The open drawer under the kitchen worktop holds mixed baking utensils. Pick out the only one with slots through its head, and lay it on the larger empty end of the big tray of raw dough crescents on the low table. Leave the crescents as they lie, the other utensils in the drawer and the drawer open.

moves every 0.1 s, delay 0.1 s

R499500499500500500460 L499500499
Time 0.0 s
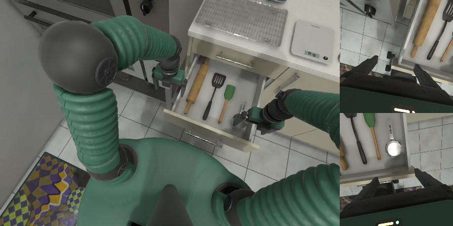C569 R586667297500600500595500468110e561542247 L500662339500600500595500468110e470544284

R497500504500500500460
R495500511500501500460
R490501523500501500460
R485502536500501500467
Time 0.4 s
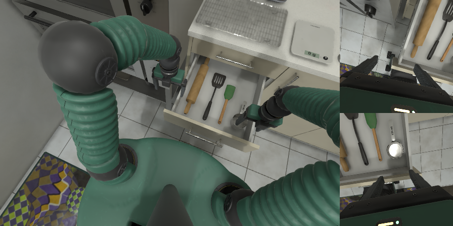C569 R584667302500600500595500467063e561543251 L500662339500600500595500468110e470544284

R481503545500502500500
R480505550
R479508551501502500500
R479511551
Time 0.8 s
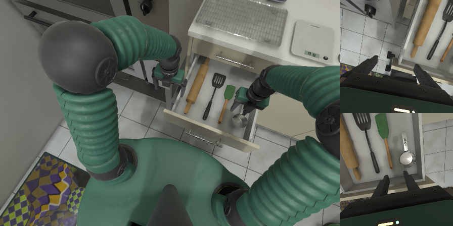C569 R576669322500600499594500465045e561549264 L500662339500600500595500468110e470544284

R479515550501502500500
R480520548
R482527544502502500500
R484534540
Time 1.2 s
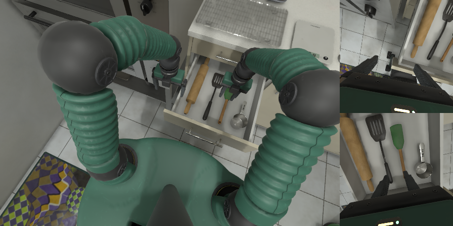C569 R568678342500600499593500463045e559561280 L500662339500600500595500468110e470544284

R487541533501501500500
R491547524501501500500
R495546514
R498539507
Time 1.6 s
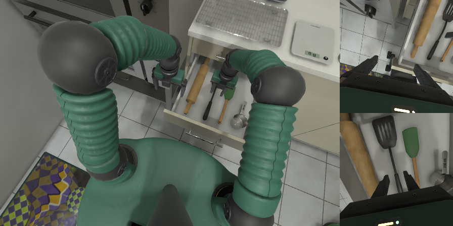C569 R563696353500600499592500461045e557577292 L500662339500600500595500468110e470544283

R499529502
R500520499
R500511499
hold
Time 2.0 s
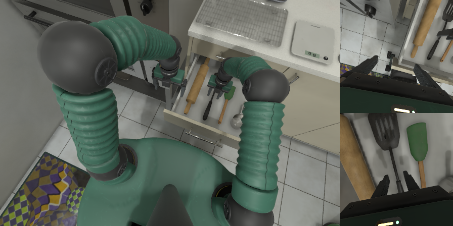C569 R563705354500600500592500461045e557583295 L500662339500600500595500468110e470544284

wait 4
R500500498
hold
R500499498
hold
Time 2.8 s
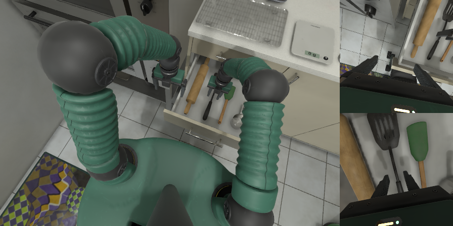C569 R563706354500600500592500461045e557583295 L500662339500600500595500468110e470544284

hold
R500509499
R500516499
R500517499
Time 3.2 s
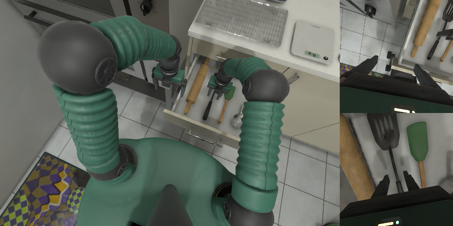C569 R563708354500600500592500461045e557585297 L500662339500600500595500468110e470544284

R500513498
R500507499
hold
hold
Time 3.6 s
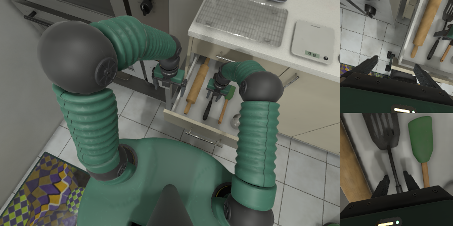C569 R563712354500600500592500461045e558588297 L500662339500600500595500468110e470544284

hold
R499499498500500500460
R499500498500500500460
R500500499500500500460
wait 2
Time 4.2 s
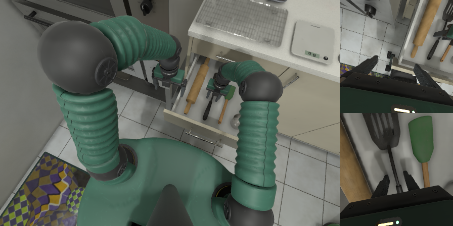C569 R563712354500600500592500461045e558588297 L500662339500600500595500468110e470544284

R500500498501500500460
hold
hold
hold
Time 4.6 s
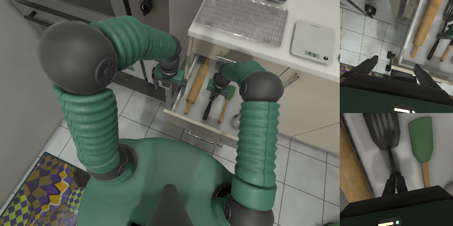C569 R563712354500600500592500461009e558588297 L500662339500600500595500468110e470544284

hold
R499495499
R499488498
R498477494
R496464489
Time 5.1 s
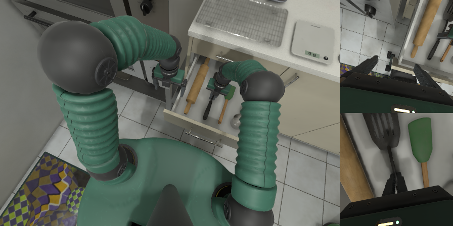C569 R563709354500600500592500461009e557583295 L500662339500600500595500468110e470544283

R494454485
R493448484
R495449481499497500500
R499453478499492500500
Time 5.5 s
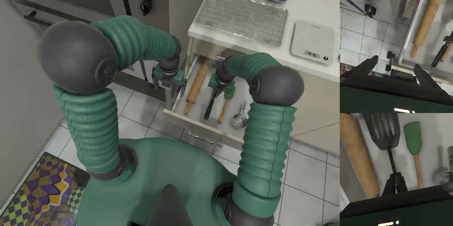C569 R561690348500600501592501462009e555567286 L500662339500600500595500468110e470544284

R504462474499486500500
R507474471499483500500
R508484469499481500500
R508490468499480500500
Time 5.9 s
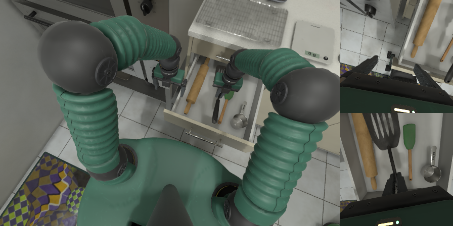C569 R562676338500600501598500481009e558556274 L500662339500600500595500468110e470544284

R508493469499481500500
R508495469499482500500
R507496472500483500500
R506497476500486500500
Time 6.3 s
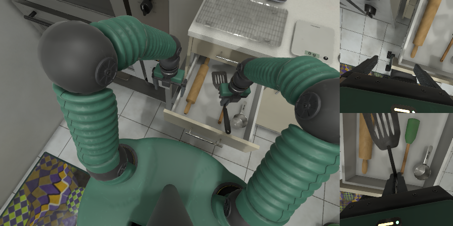C569 R566673325500600500600500510009e560550265 L500662339500600500595500468110e470544284

R504498482500490500500
R502498488500494500500
R501499493499496500500
hold
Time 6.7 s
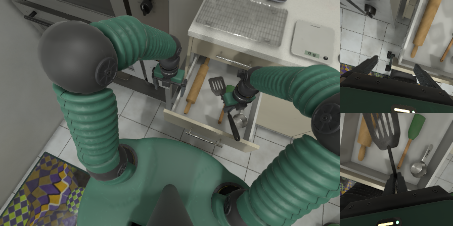C569 R567672319500600501597500523009e561548262 L500662339500600500595500468110e470544284

hold
hold
B500499499
B501498497
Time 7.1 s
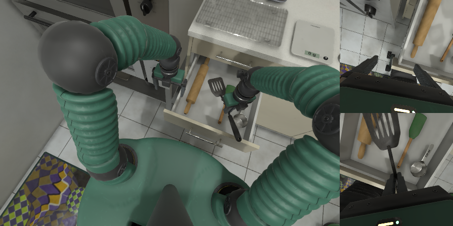C569 R568672318500600500597500524009e561548262 L500662339500600500595500468110e470544284

B502495493
B504492489
B505489485
B506487481
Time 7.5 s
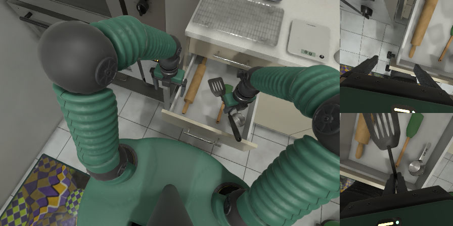C569 R568672318500600500597500524009e563548261 L501662339500600500595500468110e472544284

R501500498 B507484477
B508481473
B509479469
B510477466
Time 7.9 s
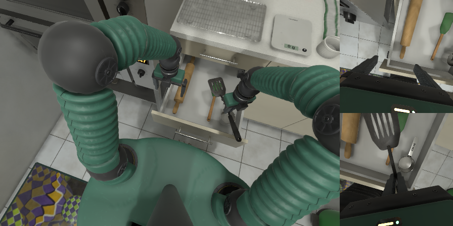C569 R568672318500600500597500524009e564548261 L501662339500600500595500468110e473544284

B511474462
B512471459
B513469455
B514467452
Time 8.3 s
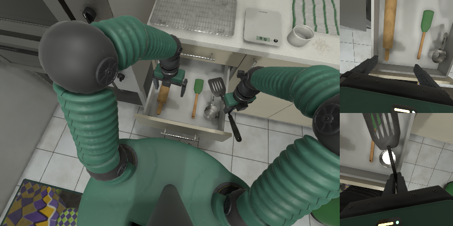C569 R569672319500600500597500524009e567548262 L502662340500600500595500468110e476544286

B515464449
B516461446
B516459442
B517458439
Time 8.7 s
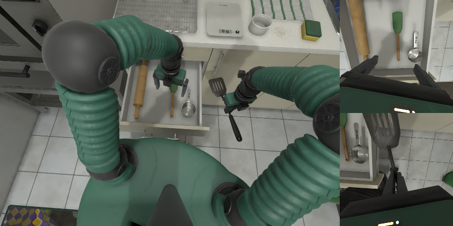C569 R570672319500600500597500524009e568548261 L502662339500600500595500468110e477544286

B518456437
B518454435
B518452432
B519451429
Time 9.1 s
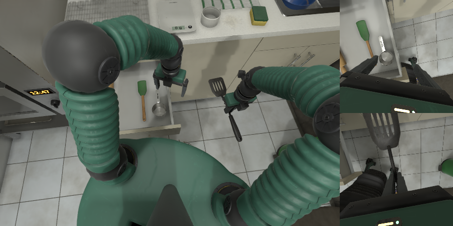C569 R570672319500600500597500524009e568548261 L502662339500600500595500468110e478544286

B520449427
B521447425
B521445423
B521444421
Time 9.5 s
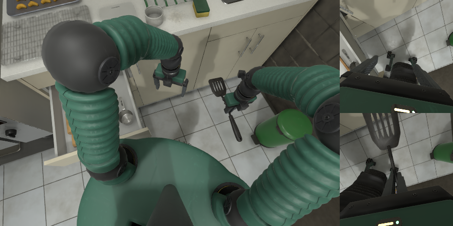C569 R570672319500600500597500524009e569548261 L502662339500600500595500468110e478544286

B521443419
B522442418
B522442417
B522441416
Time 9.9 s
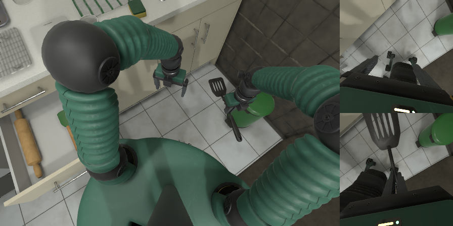C569 R570672319500600500597500524009e568548261 L502662339500600500595500468110e478544286

B522440415
B523439414
B523438413
B523438413
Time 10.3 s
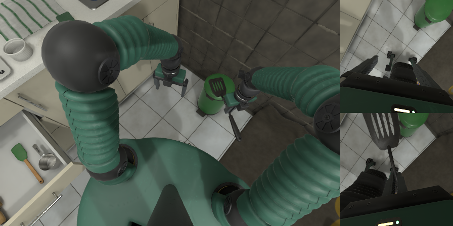C569 R570672319500600500597500524009e569548261 L502662339500600500595500468110e479544286

B523438413
B522438412
B523438412
R504502499501500500500 B523438413
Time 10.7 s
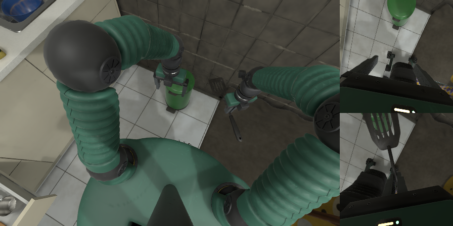C569 R571672319500600500597500524009e572549262 L504662340500600500595500468110e482545287

R502500499 B523439413
B522440414
B522440415
B522440416
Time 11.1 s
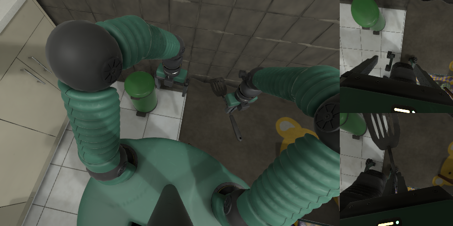C569 R571672319500600500597500524009e570548262 L504662340500600500595500468110e480545287

B522442417
B522443418
B522443419
B521443420
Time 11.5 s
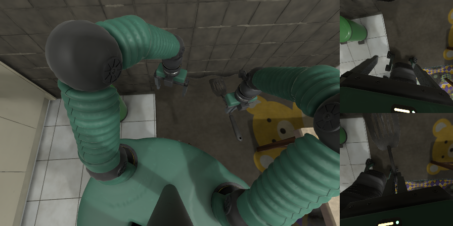C569 R570672320500600501597500524009e569549264 L503662341500600500595500468110e480545289

B521446423
B520448425
B520449427
B519450430
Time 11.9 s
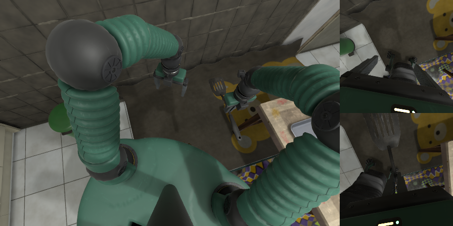C569 R569672321500600500597500524009e568549264 L502662341500600500595500468110e478545289

B519451433
B518454434
B517456436
B517457440
